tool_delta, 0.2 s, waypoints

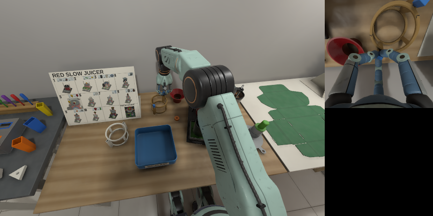R 10 558 577, 0 100 1, -89 0 47, 6, tips 0 -9 145, 11 5 145, -11 5 145. Base. Head -8 51. Camera 644, 0 78 63, 100 0 0

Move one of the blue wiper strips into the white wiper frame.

R500500499500500500494t500505497i490496495m509496495 B500500500 E501500
